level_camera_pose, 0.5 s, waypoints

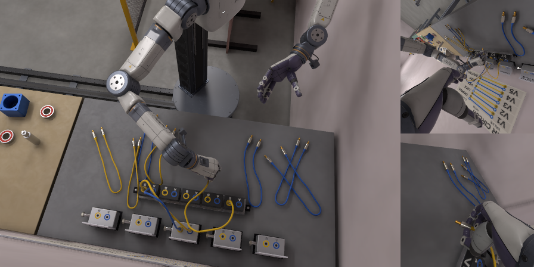R 20 1127 298, 3 97 -22, 100 -3 3, 1, tips 18 35 106, 19 57 108, 7 45 63, -10 42 56, -22 42 51. L 252 854 485, -16 -2 -99, 84 -52 -12, 96, tips 15 12 123, 21 -106 124, 4 -106 125, -13 -107 122, -28 -104 102. Base. Camera 1184, -1 92 38, 100 1 0
R505782325503597478600497503001t500500500i500500500m500500500r500500500l500500500 L563714371484498401584448488096t500500500i500500500m500500500r500500500l500500500 B500500500

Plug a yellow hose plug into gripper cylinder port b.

R508741307500594465600499498000t502514493i503486491r499500500
